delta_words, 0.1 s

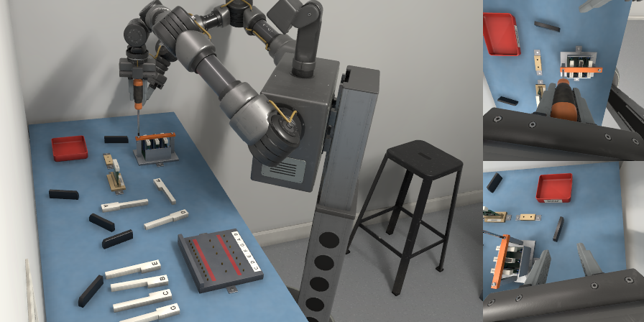R -309 747 1667, -47 81 -35, -60 0 80, 48. L -278 661 1496, 0 100 0, 99 0 16, 29. Base. Camera 892, 4 50 86, 100 -9 0

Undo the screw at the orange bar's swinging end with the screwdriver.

R right 0 L left 1 down 4 near 1 ccw 33 close 29 B500500500
